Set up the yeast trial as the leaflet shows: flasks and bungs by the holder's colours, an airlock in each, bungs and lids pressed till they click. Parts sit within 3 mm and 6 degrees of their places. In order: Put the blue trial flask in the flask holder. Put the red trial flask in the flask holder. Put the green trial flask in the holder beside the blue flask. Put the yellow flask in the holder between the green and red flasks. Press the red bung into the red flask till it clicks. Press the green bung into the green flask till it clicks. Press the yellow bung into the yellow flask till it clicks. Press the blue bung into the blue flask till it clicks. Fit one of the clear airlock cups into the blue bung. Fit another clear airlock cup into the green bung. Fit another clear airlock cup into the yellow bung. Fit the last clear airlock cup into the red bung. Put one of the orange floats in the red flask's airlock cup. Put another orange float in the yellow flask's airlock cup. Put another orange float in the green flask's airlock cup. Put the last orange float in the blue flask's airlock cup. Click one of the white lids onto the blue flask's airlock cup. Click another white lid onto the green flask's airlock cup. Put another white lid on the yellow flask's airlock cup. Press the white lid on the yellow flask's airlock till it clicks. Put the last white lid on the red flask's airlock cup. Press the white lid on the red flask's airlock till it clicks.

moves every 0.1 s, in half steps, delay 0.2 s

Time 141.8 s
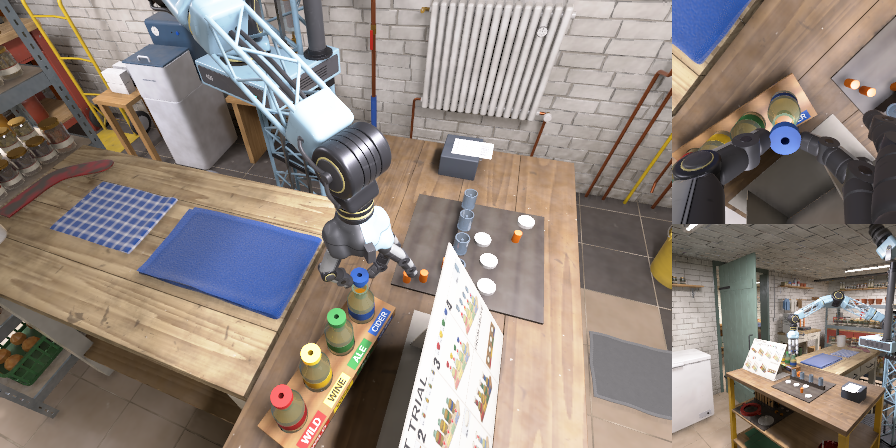C548 R500648344501600500594499534027t500474675i530595676m500525677r470597676e428536426

R502520501
R499520502
R499520502e494516492
R499518502e494516492
R497518500e498512493
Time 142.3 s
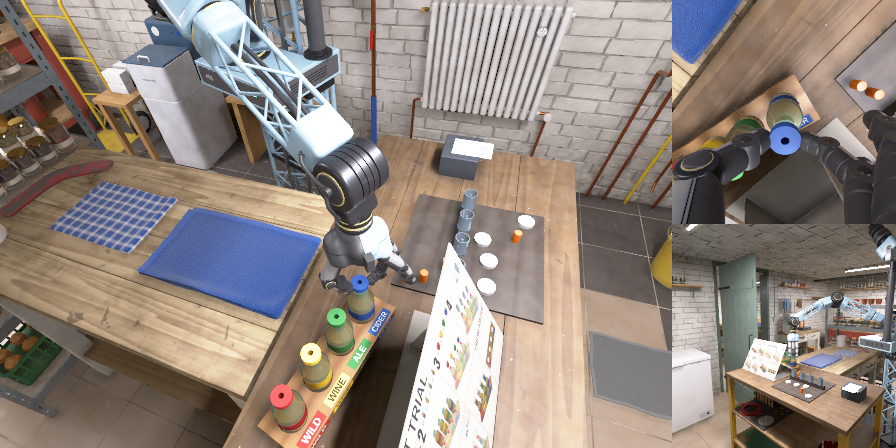C548 R500654344501600500594499534027t500475675i530595676m500525677r470597676e428539424

R499520502e502510494
R499526502e502512494
R500526500e502514494
Re504512495
hold
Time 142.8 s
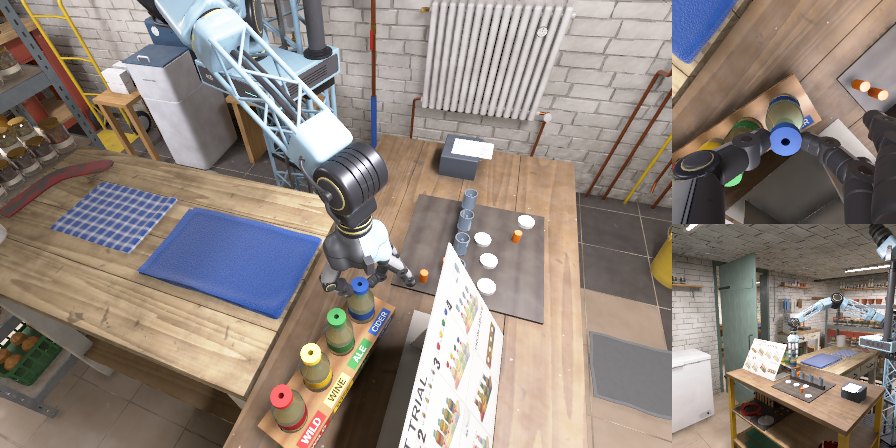C548 R500655344502600499594499534027t500475674i530595676m500525676r470597676e428540424

hold
R499512502
R499504502
R499496502501500498500
R499488502
R499488502501500498500
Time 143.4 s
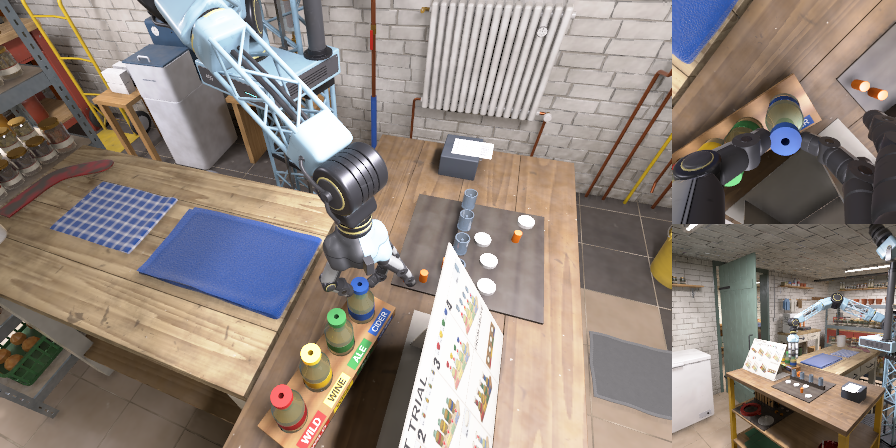C548 R500655344502600500594499534027t500475675i530595676m500525677r470597676e428540424

hold
hold
hold
R499498502
R499500502
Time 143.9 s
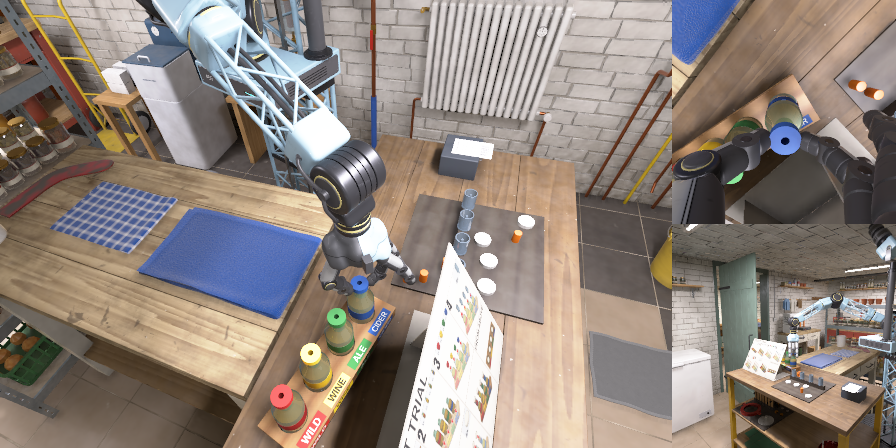C548 R500654344503600501594497534027t500475675i530595676m500525677r470597676e427539424

R499502502
R499502502t500519493m500471488
R500500500t500506498m500490497
Rt500499500m500500501
R499498502m500501500
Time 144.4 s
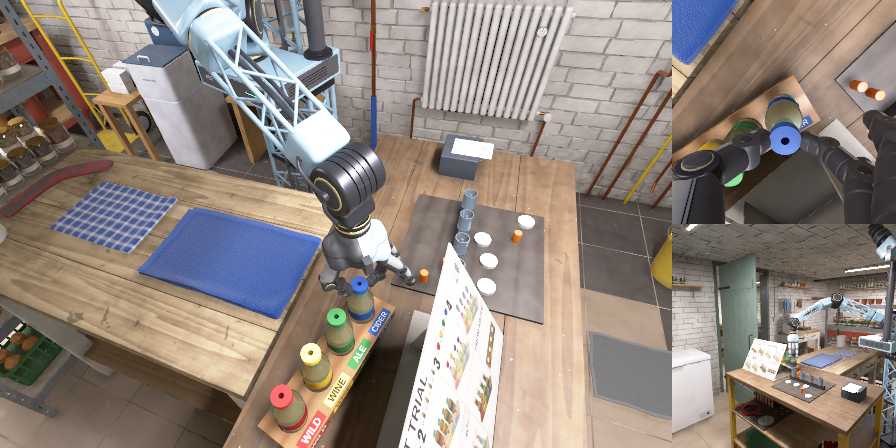C548 R500655344503600501594497534028t500474675i530595676m500525677r470597676e427540424

Rt500499500
Rm500500499
Rt500498499m500502499
Rt500492500i500510495m500507500r500509495
Rt500491500i500517491m500508500r500516490
Rt500493501i500517490m500505501r500516490
Ri500516490r500516489
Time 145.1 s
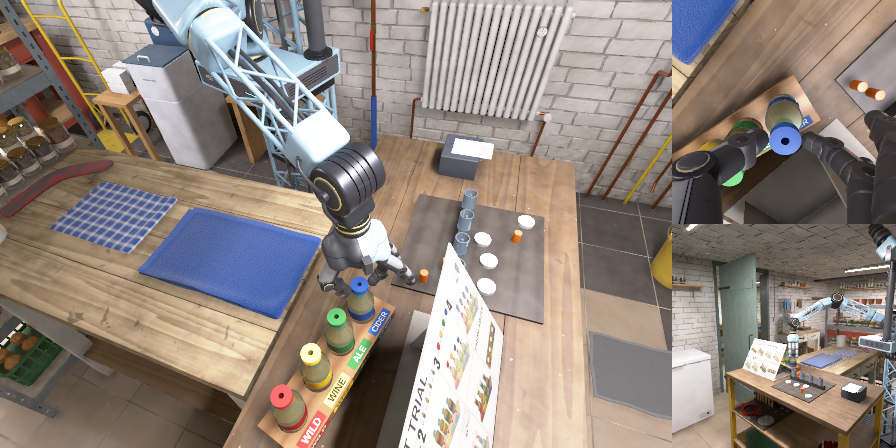C548 R499654344503600501594497534042t500467675i530603673m500533677r470604672e427540424

Ri500512491r500513490
Ri500511491r500510492
Ri500507494r500506495
Rr500504497
Ri500502498
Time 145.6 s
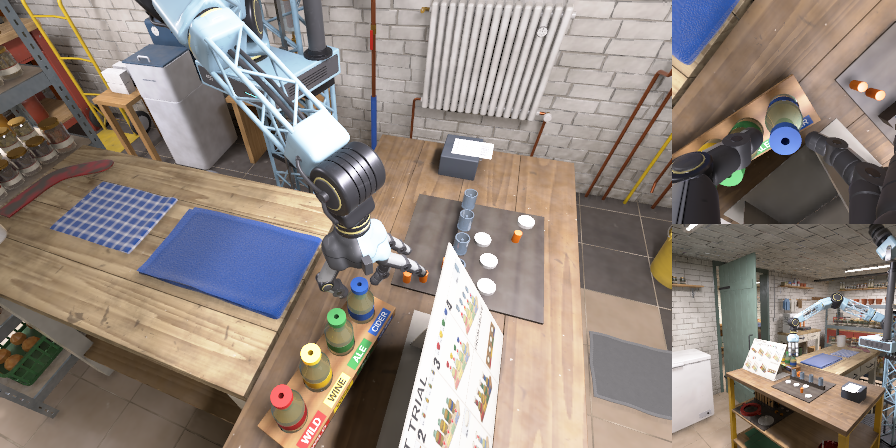C548 R499654344503600501594497534048t500464676i530622659m500535678r470623658e427540424

hold
R500496500t500499500i500501499
R500482500
R505466504
R526460519
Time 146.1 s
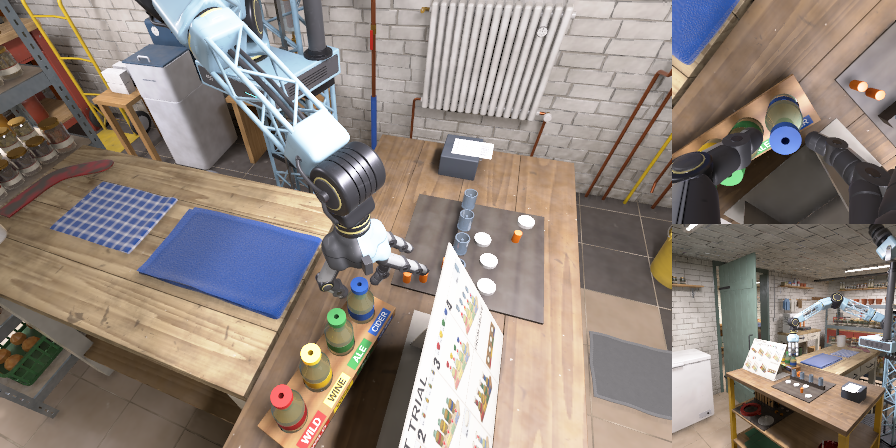C548 R500653344503600501594497534048t500463676i530624657m500535678r470625657e427539424

R551462536
R575470551
R585478558500498503500
R591486560
R594496557500498503500
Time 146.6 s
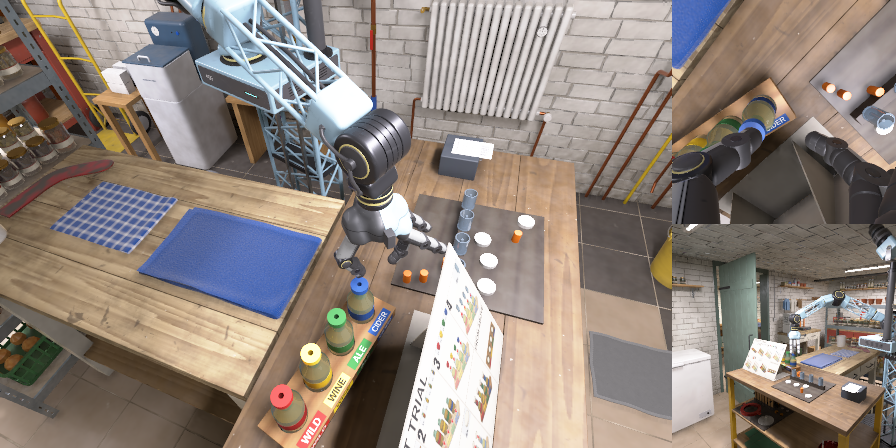C548 R513645354502600500594498534048t500463676i530624657m500535678r470625657e435532428

R596510551499498502500
R598522542499498502500
R597538528e569546494
R592550513500498500500
R585558499
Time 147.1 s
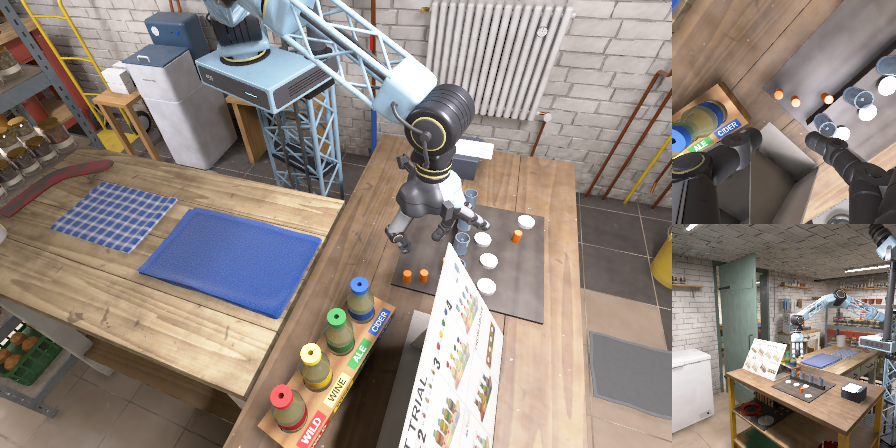C548 R538648366500600500593500535048t500463676i530624657m500535678r470625657e452536430

R576554494
R555544495
R529532494
R508516497
hold
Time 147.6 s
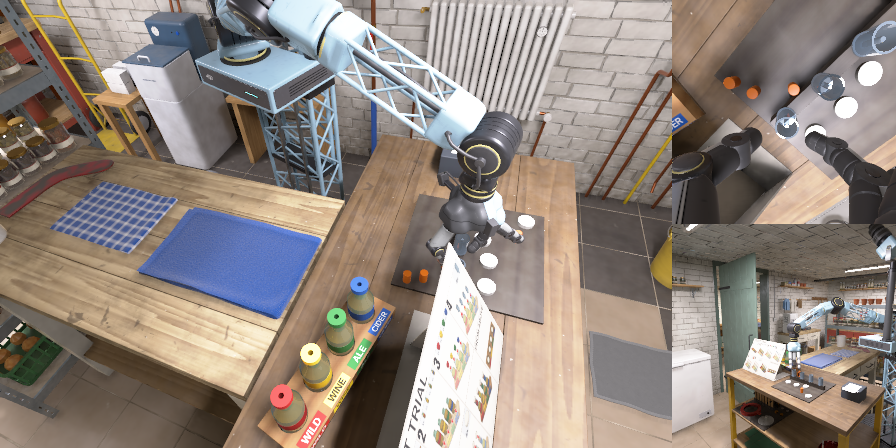C548 R555661365500600501593500536048t500463676i530624657m500535678r470625657e467552429

hold
hold
R499498502
hold
R504502498
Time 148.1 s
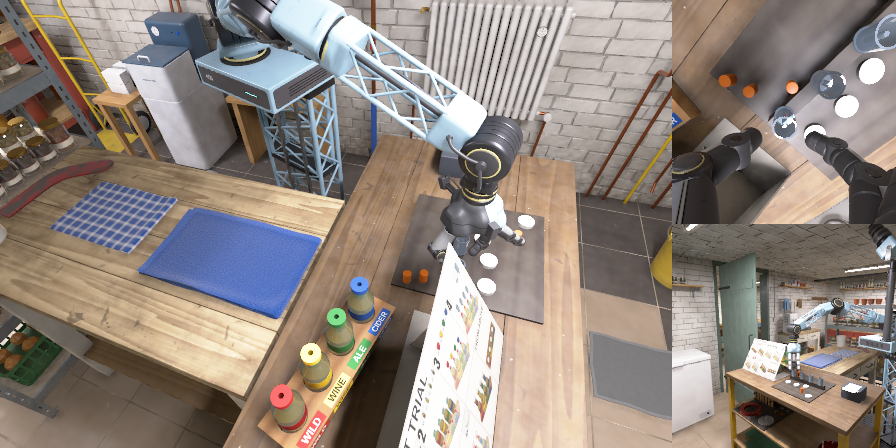C548 R555661365500600500593500536048t500463676i530624657m500535678r470625657e467552429

R503500500
hold
hold
hold
hold
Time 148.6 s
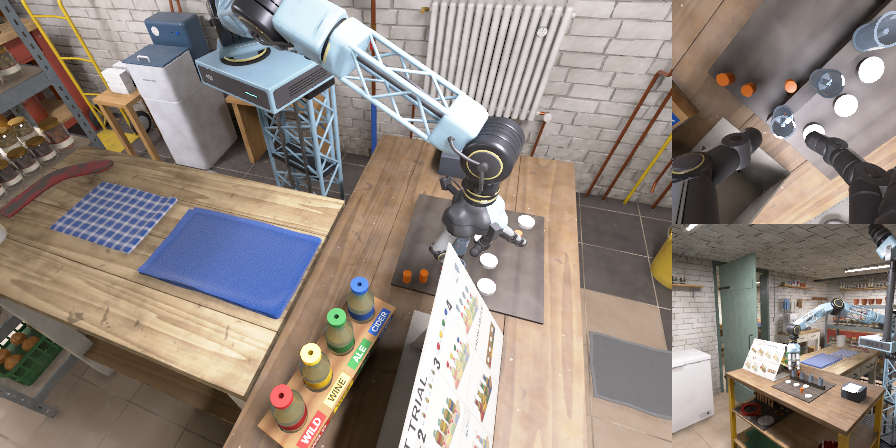C548 R556662365500600500593500536048t500463676i530624657m500535678r470625657e468553429

R499514502
R496526502
R496536502
R499536502
R499534502
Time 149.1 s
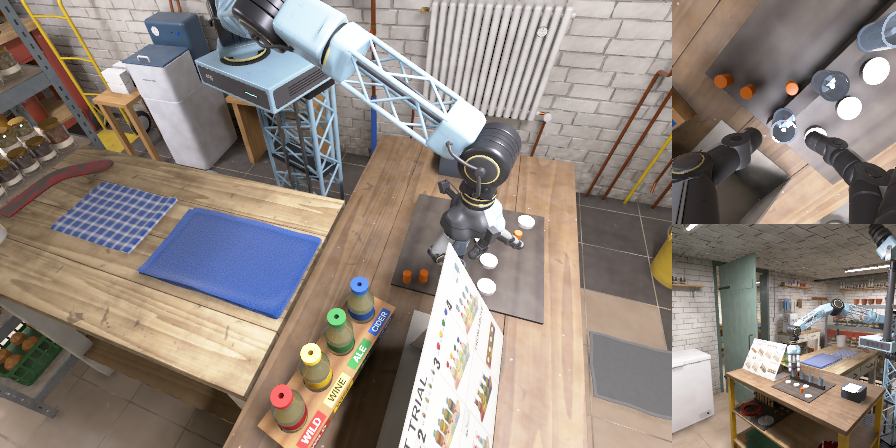C548 R555666365500600500593500536048t500463676i530624657m500535678r470625657e468555428

R500526500
R500516500
R499506502
hold
Rt500501500m500498500
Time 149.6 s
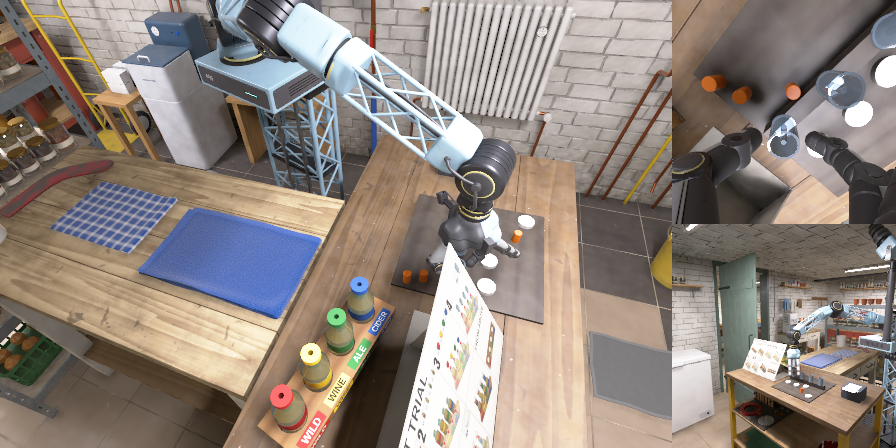C548 R556673365500600500593500536048t500463676i530624657m500535678r470625657e469558428

Rt500505500m500495500
Rt500508500m500492500
Rt500511500m500490500
Rt500501500m500498500
Rt500506499i500497503m500491498r500498502
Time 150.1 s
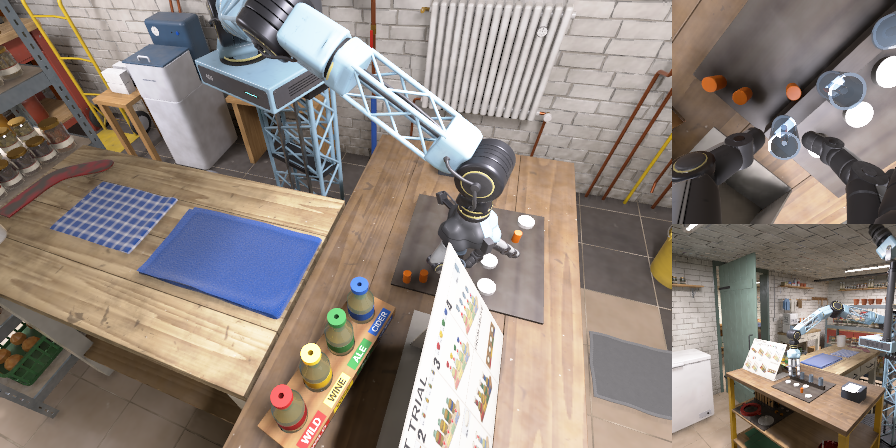C548 R555672365500600500593500536035t500469676i530624657m500528678r470625657e469558428

Rt500502499i500500501m500495498r500499500
Rt500509498i500495505m500487496r500497503
Rt500513496i500493506m500481493r500494505
Rt500514496i500490508m500480493r500492506
Rt500514496i500491506m500479493r500491507
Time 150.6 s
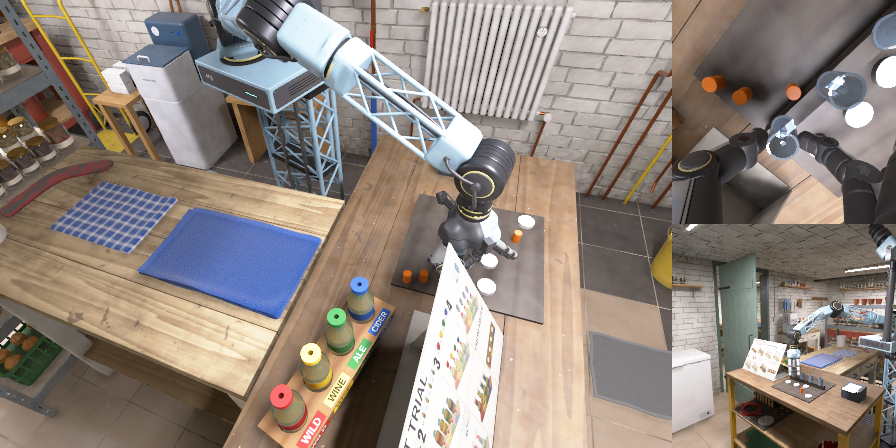C548 R555672365500600500593500536029t500472675i530620661m500524677r470620661e469558428

Ri500494504r500492506
Ri500497502r500492505
Rr500493504
Rr500494503
Ri500503498r500493504
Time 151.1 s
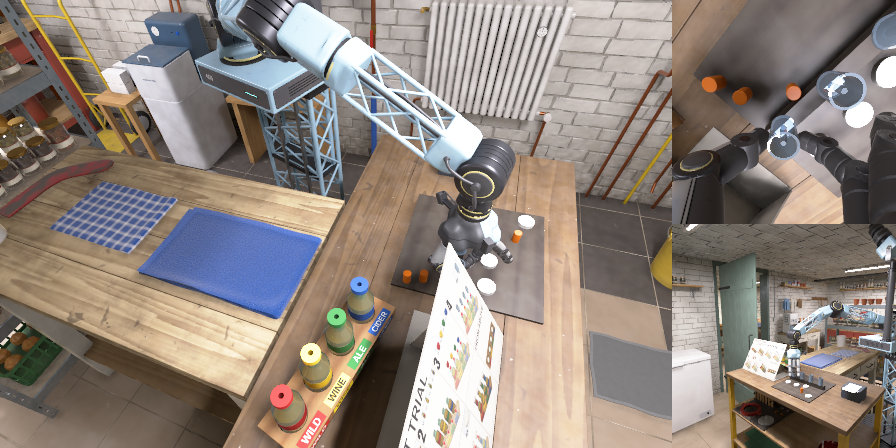C548 R555672365500600500593500536028t500473675i530605672m500524677r470606671e469558428

Rr500492504
R499498502
Rr500495502
R497496500r500495502
hold
R499498502
